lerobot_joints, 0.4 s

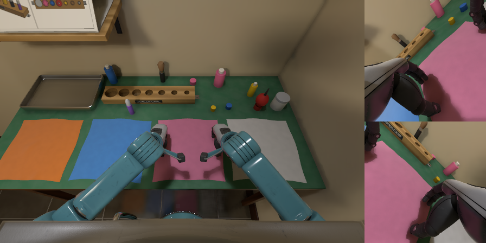R joints 7 17 -35 117 -9 -78 39, 404 -126 785, 0 0 -100, 100 0 0, 59, tips 15 10 124, 21 84 125, 4 84 125. L joints 13 13 -45 113 -13 -82 47, 403 71 785, 0 0 -100, -100 0 0, 60, tips 15 -10 125, 21 -84 126, 4 -84 125. Torso joints 320. Base. Head 0 57. Camera 133 0 1362, 54 0 -84, 0 -100 0
{"right_j1.pos": 6.7, "right_j2.pos": 17.0, "right_j3.pos": -34.8, "right_j4.pos": 117.3, "right_j5.pos": -8.7, "right_j6.pos": -78.0, "right_j7.pos": 39.2, "right_grip.pos": 61, "right_thumb_x.pos": 15.2, "right_thumb_y.pos": 9.7, "right_thumb_z.pos": 124.5, "right_index_x.pos": 21.0, "right_index_y.pos": 83.7, "right_index_z.pos": 125.3, "right_middle_x.pos": 4.3, "right_middle_y.pos": 83.6, "right_middle_z.pos": 125.2, "left_j1.pos": 12.7, "left_j2.pos": 13.1, "left_j3.pos": -44.8, "left_j4.pos": 112.6, "left_j5.pos": -13.2, "left_j6.pos": -81.6, "left_j7.pos": 46.7, "left_grip.pos": 62, "left_thumb_x.pos": 15.2, "left_thumb_y.pos": -9.6, "left_thumb_z.pos": 124.6, "left_index_x.pos": 21.0, "left_index_y.pos": -84.1, "left_index_z.pos": 125.6, "left_middle_x.pos": 4.3, "left_middle_y.pos": -84.5, "left_middle_z.pos": 125.3, "t1.pos": 319.7, "forward.pos": 0.0, "left.pos": 0.0, "turn_left.pos": 0.0, "pan.pos": 0.0, "tilt.pos": 57.3}

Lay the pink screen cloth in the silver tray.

{"right_j1.pos": 6.5, "right_j2.pos": 16.9, "right_j3.pos": -34.9, "right_j4.pos": 116.2, "right_j5.pos": -9.1, "right_j6.pos": -76.8, "right_j7.pos": 39.6, "right_grip.pos": 63, "right_thumb_x.pos": 15.4, "right_thumb_y.pos": 9.1, "right_thumb_z.pos": 124.3, "right_index_x.pos": 20.8, "right_index_y.pos": 84.4, "right_index_z.pos": 125.2, "right_middle_x.pos": 4.3, "right_middle_y.pos": 84.0, "right_middle_z.pos": 125.3, "left_j1.pos": 12.4, "left_j2.pos": 13.2, "left_j3.pos": -44.9, "left_j4.pos": 111.7, "left_j5.pos": -13.4, "left_j6.pos": -80.5, "left_j7.pos": 47.0, "left_grip.pos": 63, "left_thumb_x.pos": 15.3, "left_thumb_y.pos": -9.0, "left_thumb_z.pos": 124.6, "left_index_x.pos": 21.0, "left_index_y.pos": -85.0, "left_index_z.pos": 125.5, "left_middle_x.pos": 4.3, "left_middle_y.pos": -83.8, "left_middle_z.pos": 125.3, "t1.pos": 319.7, "forward.pos": 0.0, "left.pos": 0.1, "turn_left.pos": 0.0, "pan.pos": 0.1, "tilt.pos": 57.3}
